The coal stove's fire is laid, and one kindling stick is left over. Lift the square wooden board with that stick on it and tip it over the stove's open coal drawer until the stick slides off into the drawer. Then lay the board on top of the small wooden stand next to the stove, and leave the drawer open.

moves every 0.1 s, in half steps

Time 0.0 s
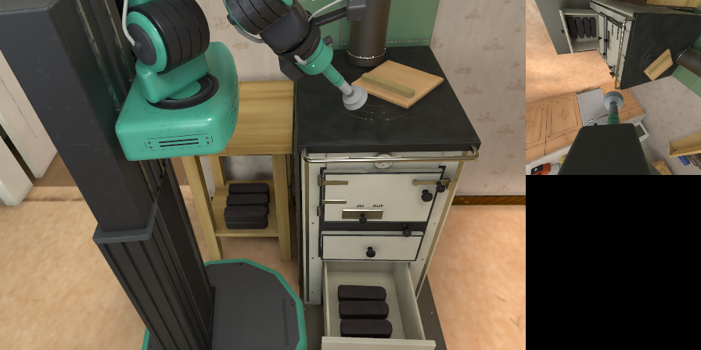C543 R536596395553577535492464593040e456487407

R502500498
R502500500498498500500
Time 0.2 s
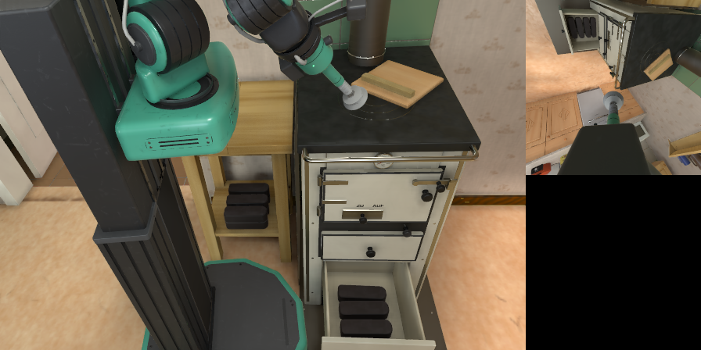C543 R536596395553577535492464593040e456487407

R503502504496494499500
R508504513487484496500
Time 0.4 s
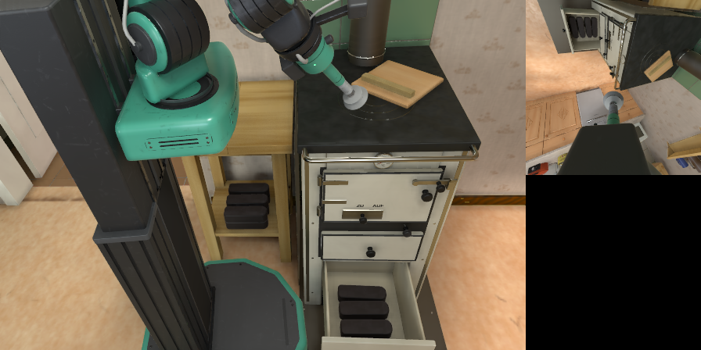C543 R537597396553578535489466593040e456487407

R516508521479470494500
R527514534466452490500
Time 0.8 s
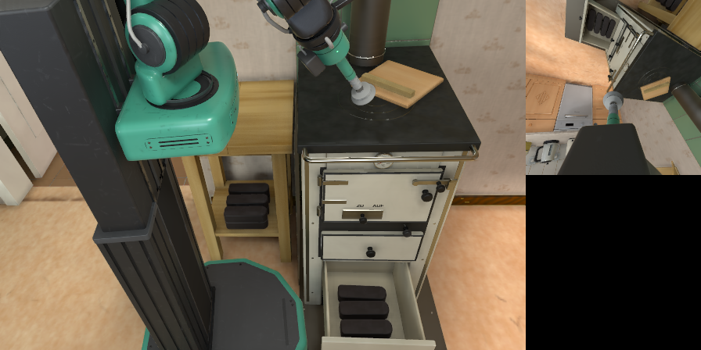C543 R542600404546583531453493588040e458487405

R539520556450426483500
R539520556450424485500
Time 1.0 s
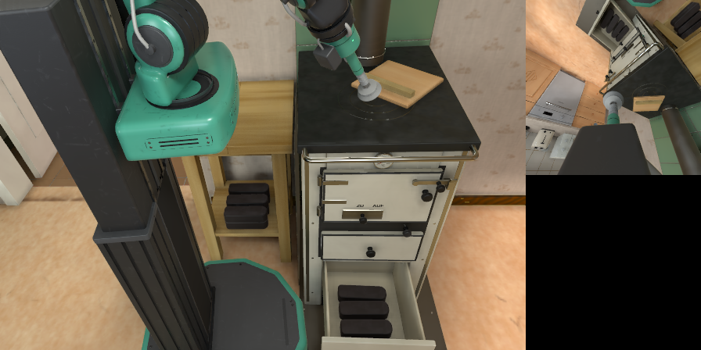C543 R546602410543586528431511571040e461487404

R537520556450424485500
R539520556453426486500
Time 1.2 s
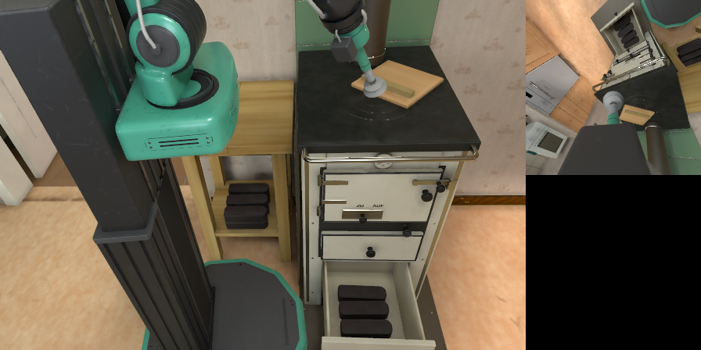C543 R550604416540589523415526546040e465487403

R539520556453426486500
R539520556455424488500
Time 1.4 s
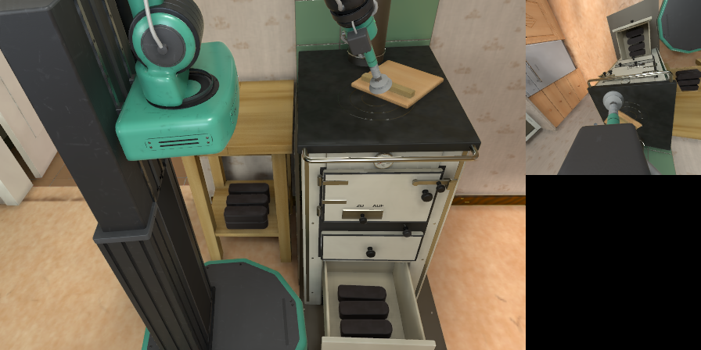C543 R555607422538591518408535517040e471487404

R535520559455422490500
R534522563459422489500
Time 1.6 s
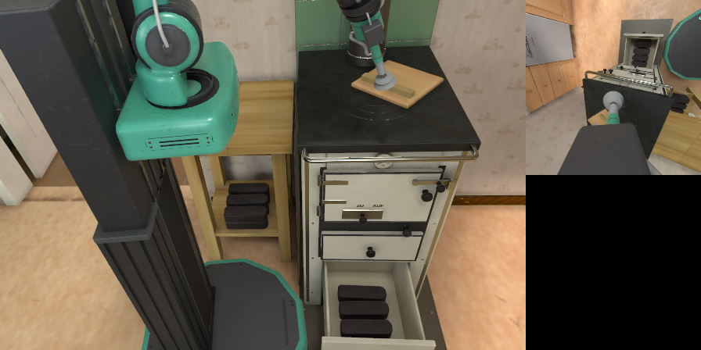C543 R558609429536592514409538484040e477488407

R531526569463420489500
R526530574467416488500
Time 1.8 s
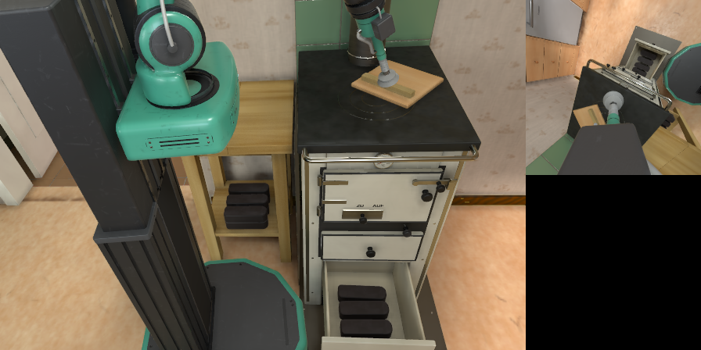C543 R562612437535593512419537454040e483490410

R521534581472414489500
R520536584473414489500
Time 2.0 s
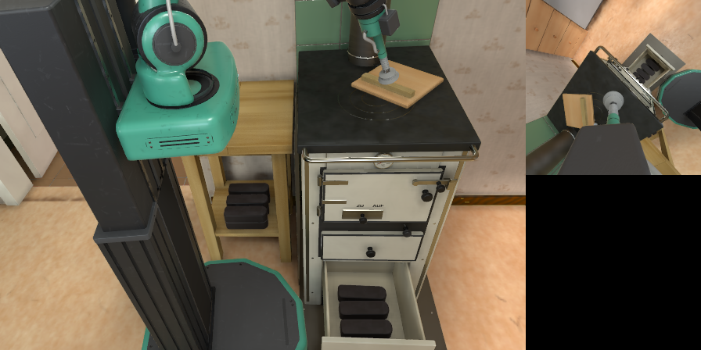C543 R564616446534593514440533427040e489492414

R518536586475414488500
R518536588477414488500
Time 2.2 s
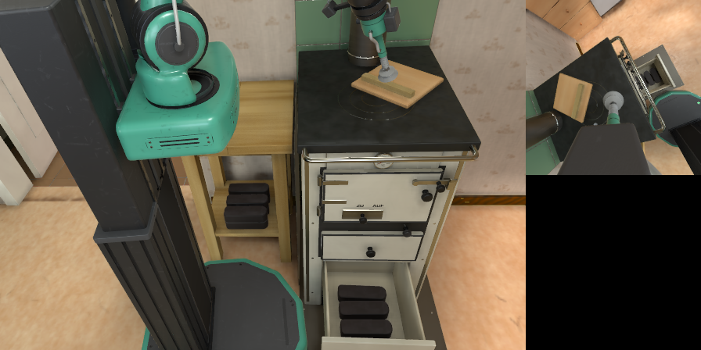C543 R566620455534593516467527410040e494496419

R521536590477414486500
R525536593477414484500
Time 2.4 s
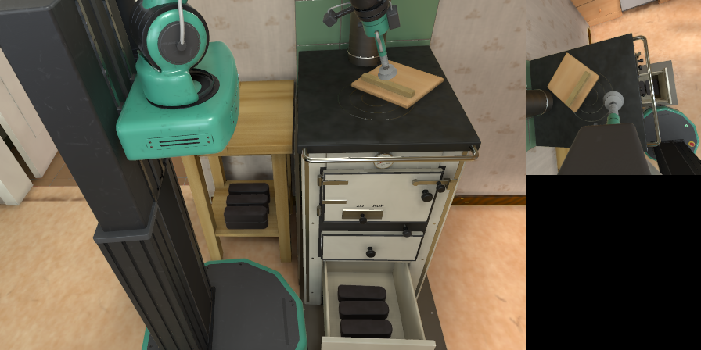C543 R569624465533593518498520402040e498500424

R530536596476412482500
R536538597478412480500
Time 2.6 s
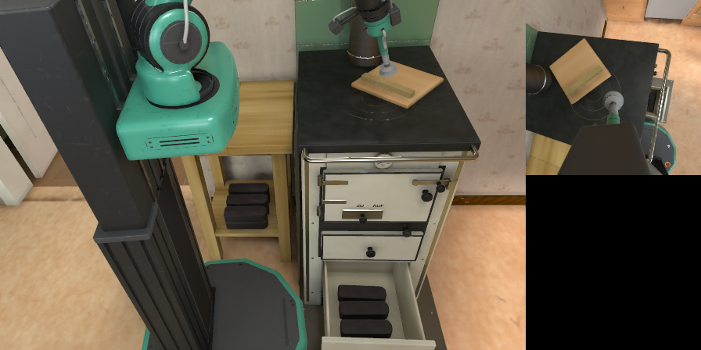C543 R572628475532593520530510405040e503505430

R539538599478412478500
R539538599477414476500
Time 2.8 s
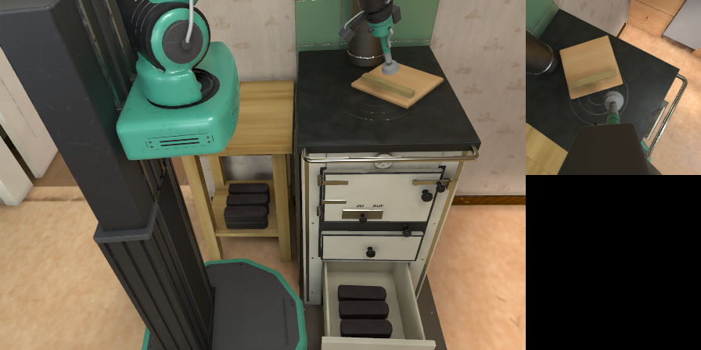C543 R577633486532592522558499419040e507511436

R541538598479416475500
R538538597480420477500
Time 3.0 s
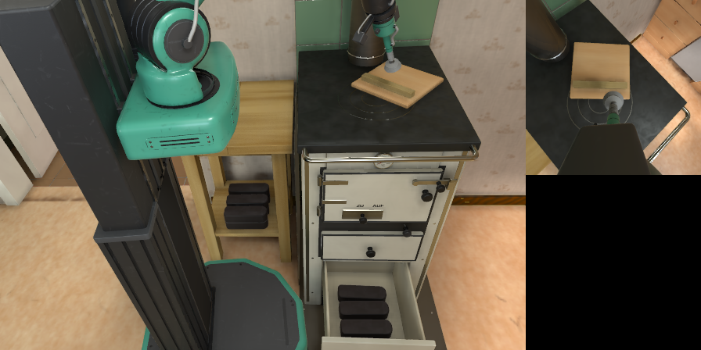C543 R581637496532591525579488440040e511518441

R538538593482428481500
R536538585486442490500
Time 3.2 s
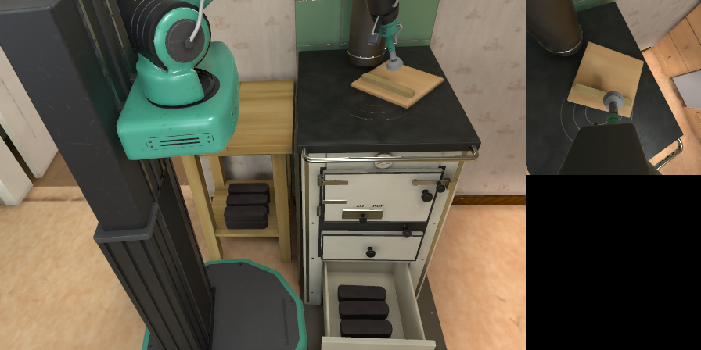C543 R585642506531591527590480462040e514527446

R530538574488460500500
R525532560491476508500
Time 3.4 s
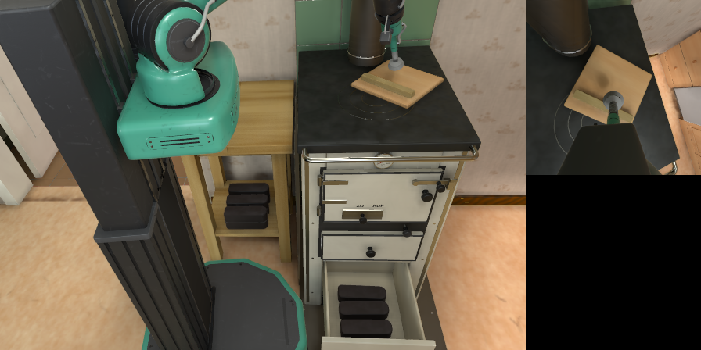C543 R588646513526593526595481475040e517537451

R519526545496488511500
R511516528499494508500
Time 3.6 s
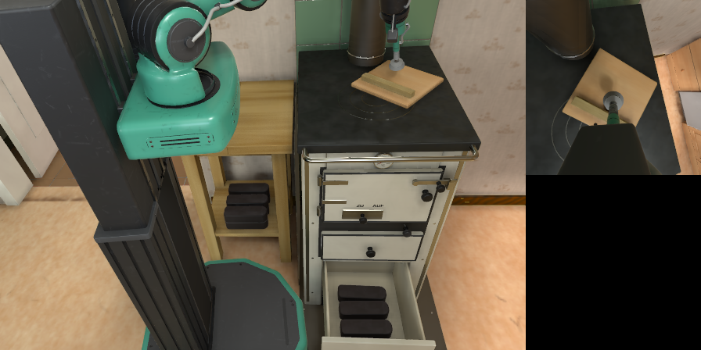C543 R590649518521595525596485478040e520548453

R505506513501498504500
R501500504
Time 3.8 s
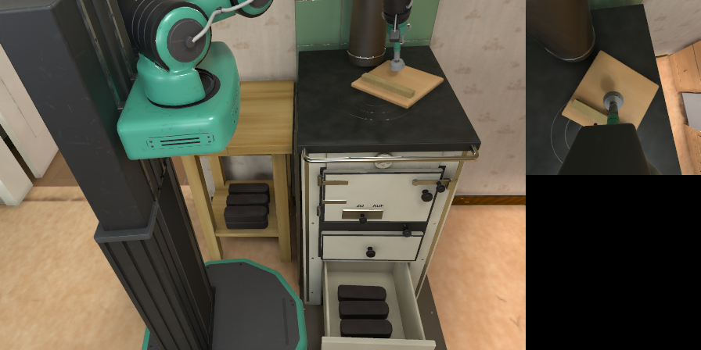C543 R591650519519595525597486479040e520553454

R498498498500500500500
R498498498
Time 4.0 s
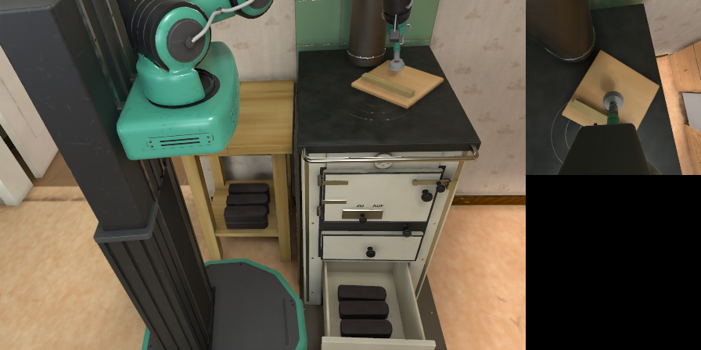C543 R591650519519595525597486479040e520554454

hold
hold
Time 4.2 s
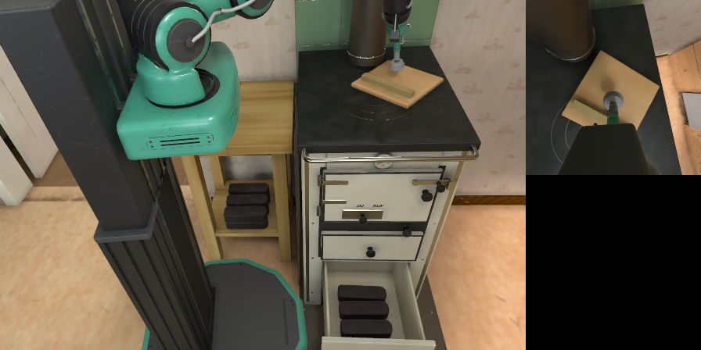C543 R591650519519595525597486479040e520554454

R500508498
R500522498
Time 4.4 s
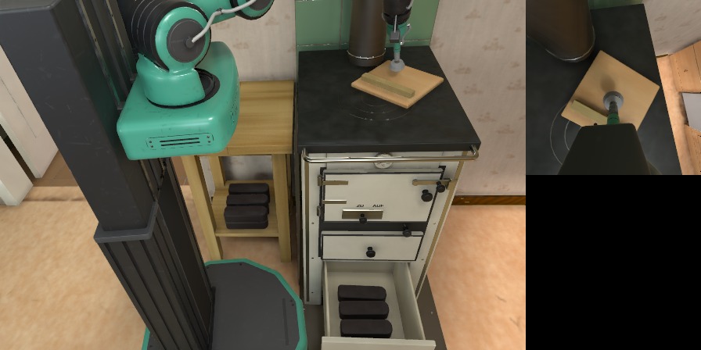C543 R591651519519595525597486479040e521555454

R500534498
R500536500
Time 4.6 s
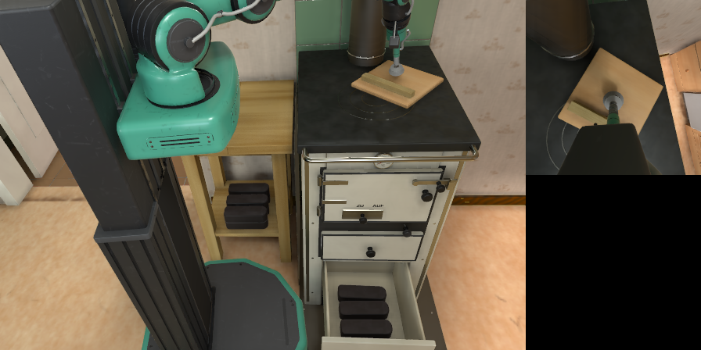C543 R591654519519595525597486479040e521558454

R500536500
R498530498
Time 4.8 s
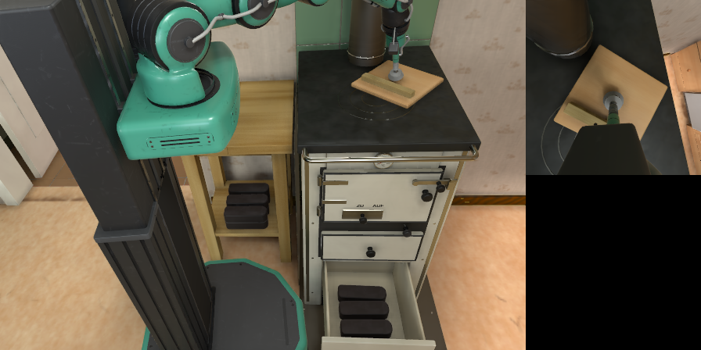C543 R591659520519595525597486479040e521563454

R498522498
R498516498500500500460
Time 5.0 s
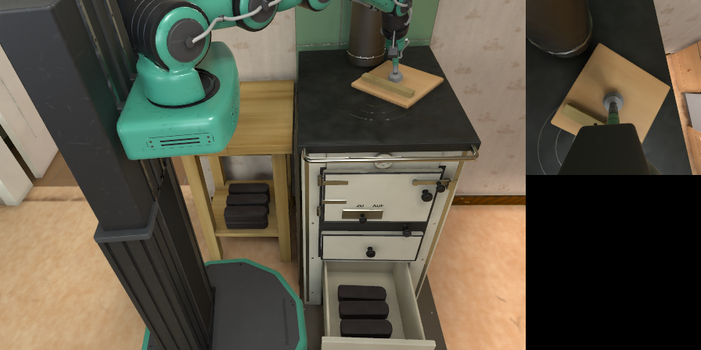C543 R591661520519595525597486479040e521565454

R497514496500500500500
R495510497
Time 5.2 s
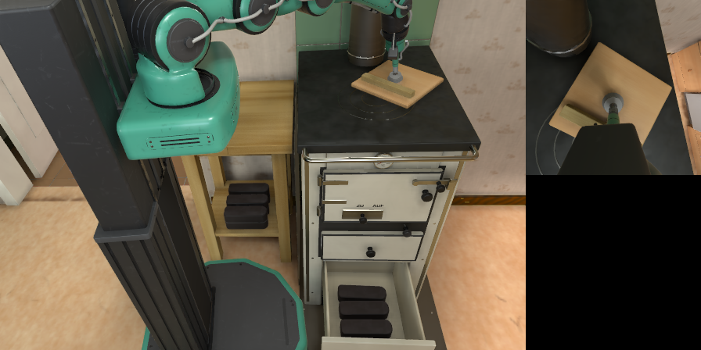C543 R592662520520595525597486479000e521567454

R495506497
hold
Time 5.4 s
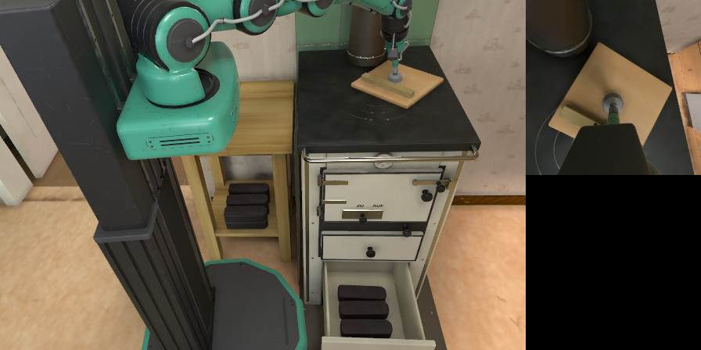C543 R591663520519595524597486479000e521568454

hold
hold
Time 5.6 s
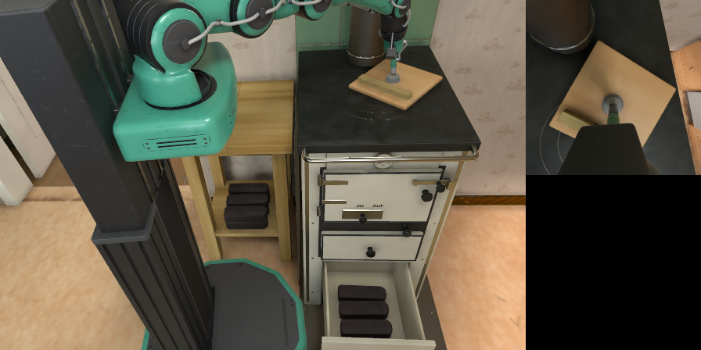C543 R589662518518596523597487479000e521570455

R511508506
hold
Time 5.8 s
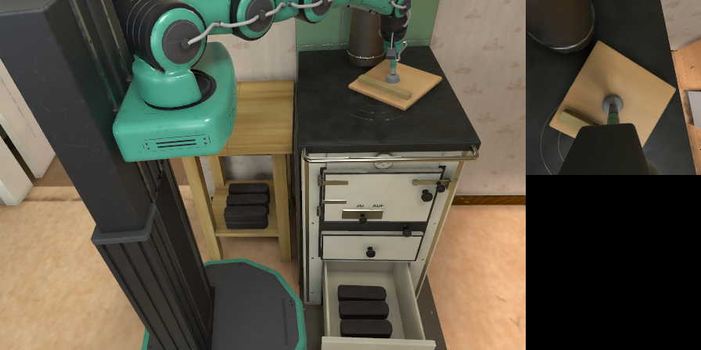C543 R589662518518596523597487479000e521571454

R512506508
R512502508
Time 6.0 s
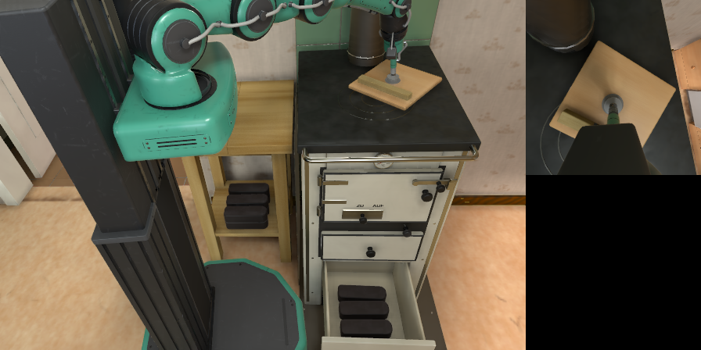C543 R589662518517596523597487479000e521571454

R511498506
R509488502
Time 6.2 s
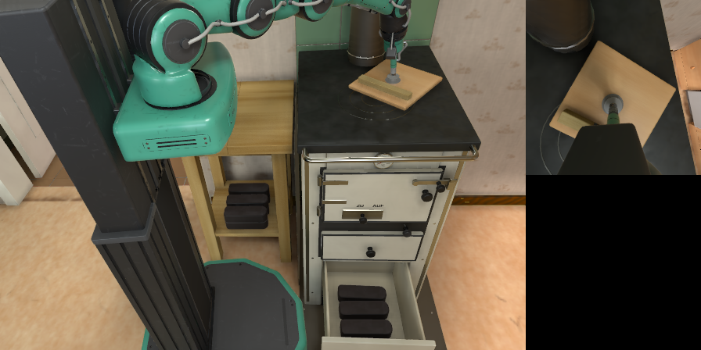C543 R590662518518596523597487479000e521570454

R506476497
R499464486504502497500
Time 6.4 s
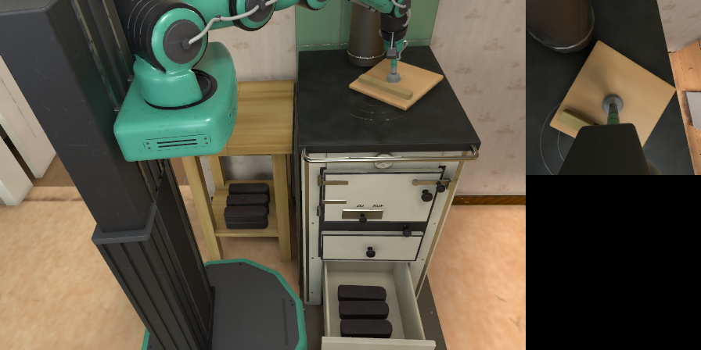C543 R590660517519595524597486479000e521564454

R497456472502504498500
R493458450502508500500
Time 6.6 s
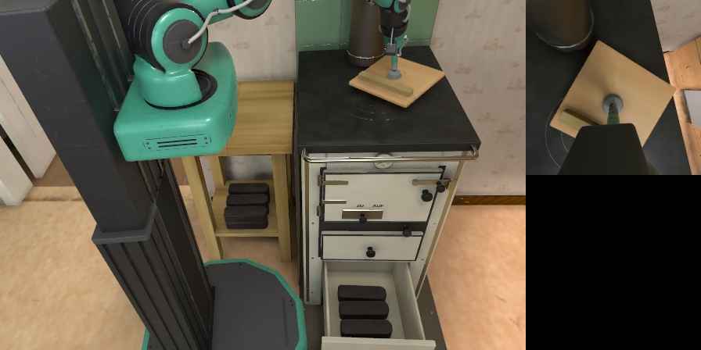C543 R589656514520595524596486477000e521555453

R493468430500512500500
R496480411500516500500
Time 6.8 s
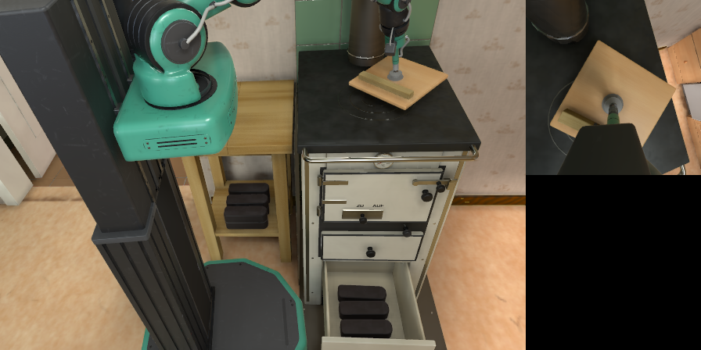C543 R588653505521595523595486472000e521546450

R497490399500520500500
R498494392500522500500
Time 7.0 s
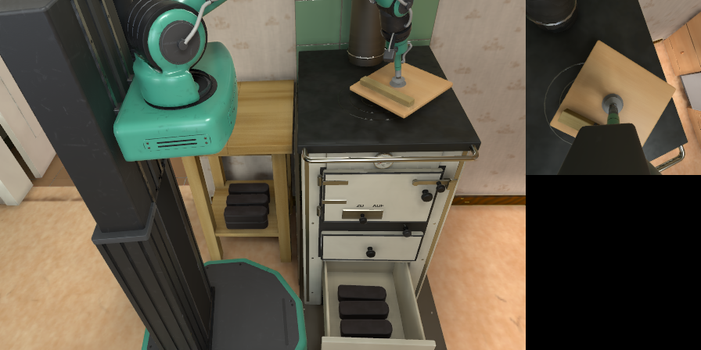C543 R587652494523595522593486465000e521539446

R498494389500522500500
R498496389500522500500
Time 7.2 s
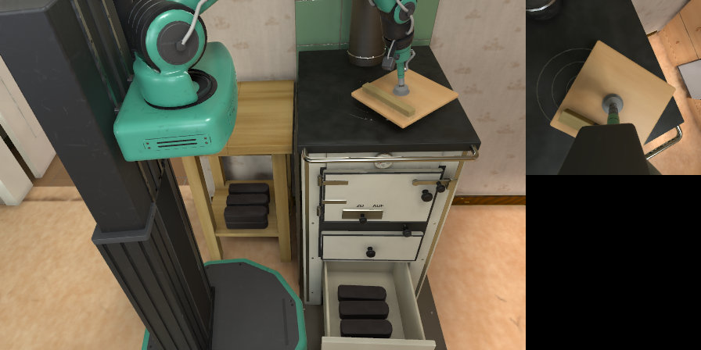C543 R586652483524595520590486458000e521533441

R497498387500524498500
R495498387500524498500
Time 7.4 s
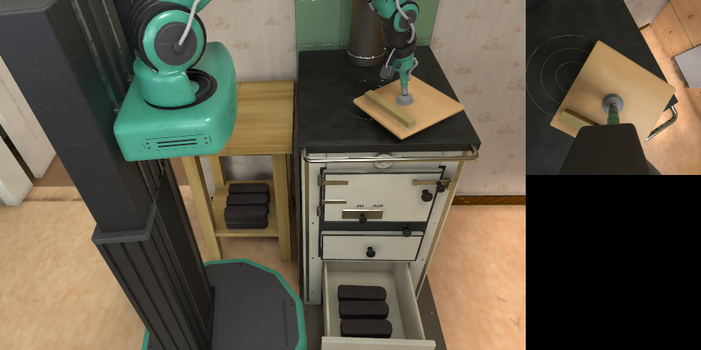C543 R586652471526595518585486450000e521528436

R495498387500522500500
R497498387500522500500
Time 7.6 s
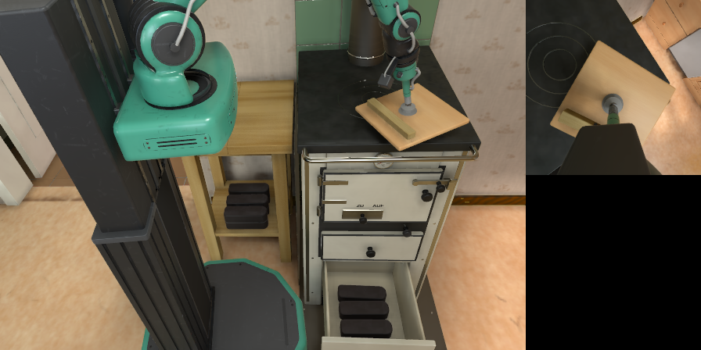C543 R585652459527595516581486443000e521525430

R497498385500524500500
R495498385500524498500
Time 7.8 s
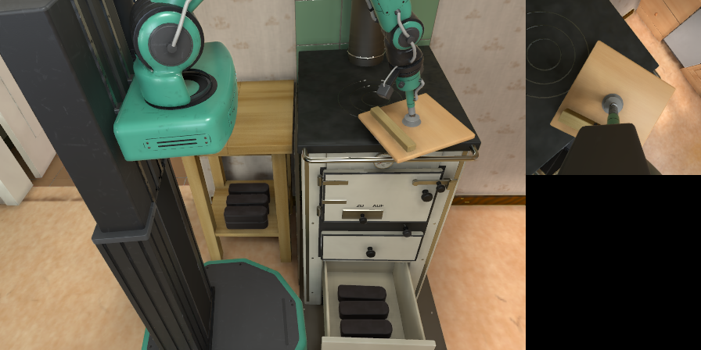C543 R584652447528595514576487436000e521523425

R497496385500522498500
R495498385500522500500
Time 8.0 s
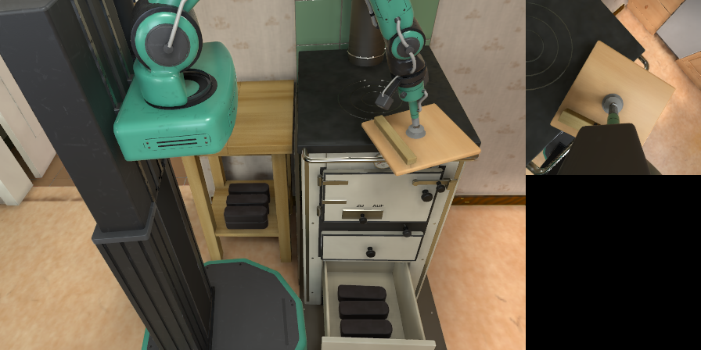C543 R584651435529595511571486431000e521521419

R497498385500524500500
R497498385498524498500
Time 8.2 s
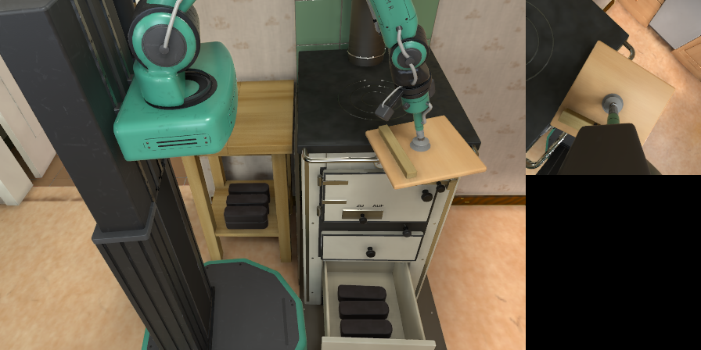C543 R583651423530595509564487425000e520519413

R496500389498522498500
R495508397500522498500
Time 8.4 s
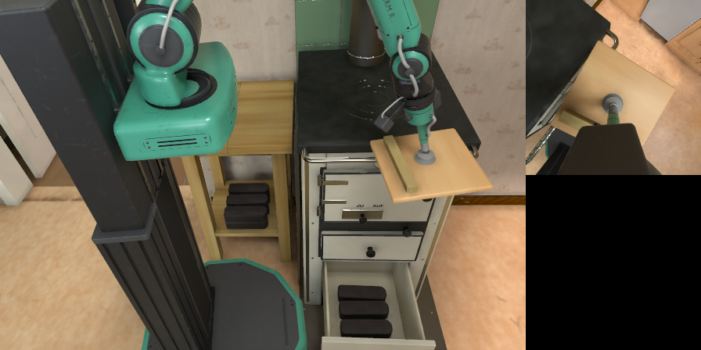C543 R582652412530595506558486420000e520519407

R497520409500520498500
R499540431500514498500e512526467
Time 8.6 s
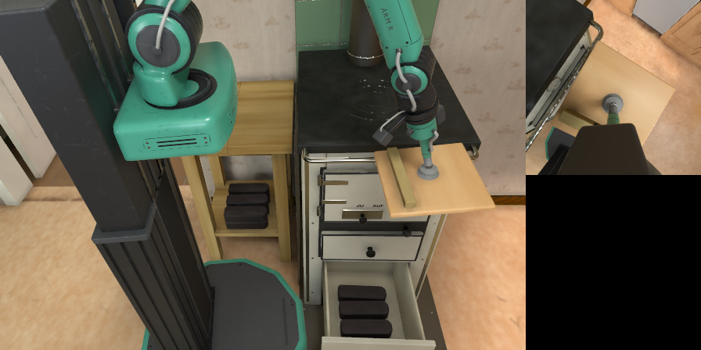C543 R582654403531595504552486416000e520520402

R501558453500508498500
R502576475498504500500
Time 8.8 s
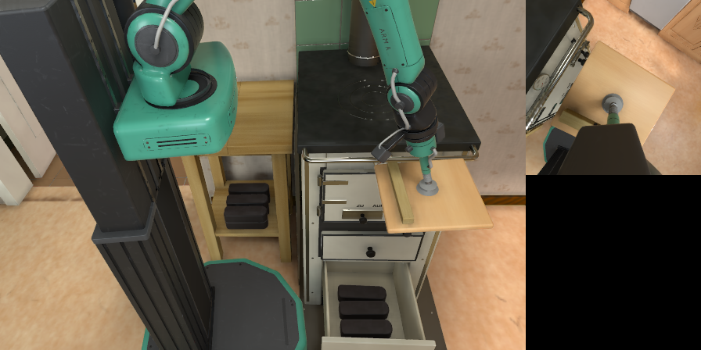C543 R581662399531595503551486415000e522525399

R506576491
R504568499
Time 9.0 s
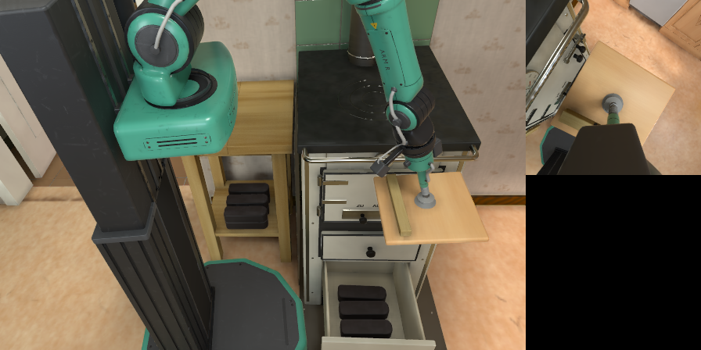C543 R581671398530595503550486415000e525532399

R506550499
R504528499
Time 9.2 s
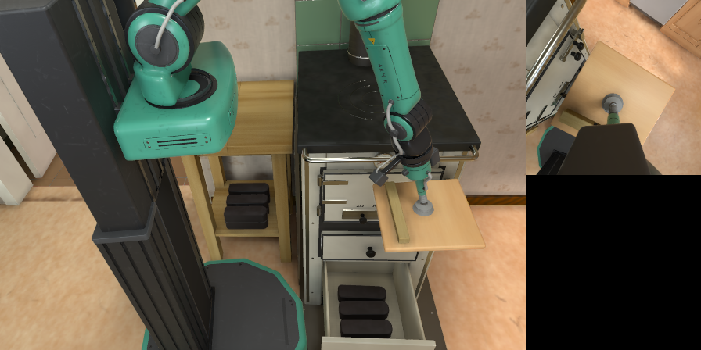C543 R581676398530595502551486415000e525538399

R504512499
R506502499
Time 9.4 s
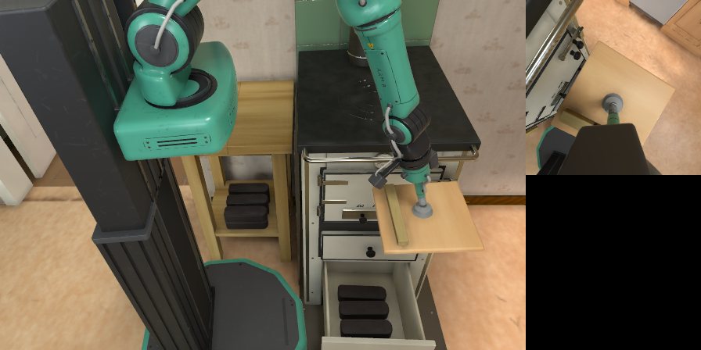C543 R581677398531595502550486415000e525540399

R506498499
R504498499502500498500
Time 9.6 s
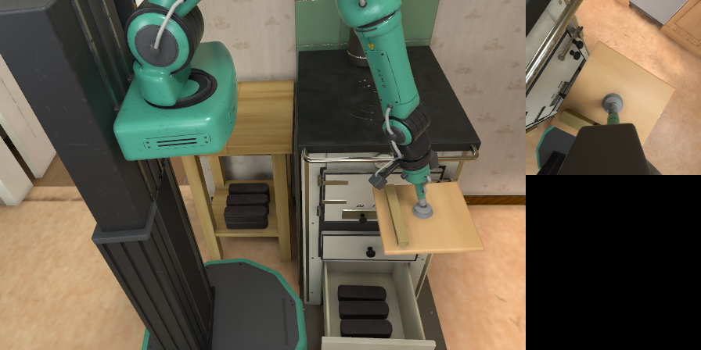C543 R581677398531595502550486415000e525540399

hold
R504496499
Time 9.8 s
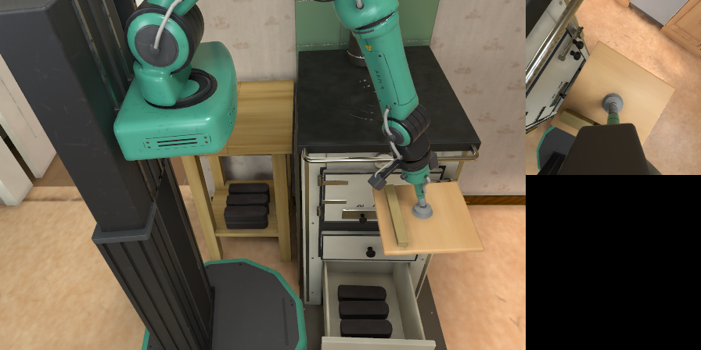C543 R581677398531595503550486415000e524541399

R506496499500500498500
hold
